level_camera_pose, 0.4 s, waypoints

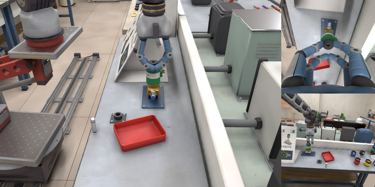R 31 338 674, 1 100 -1, 100 -1 8, 22, tips 18 -18 146, 18 20 146, -18 6 141, -18 -6 141. Base. Camera 463, -1 54 84, 100 2 0
R508584418501600499600499508022t500500500i500500500m500500500r500500500 B500500500

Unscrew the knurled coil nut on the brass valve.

R511584421501600499556500583007t500514494i501478491m500495498r500505498
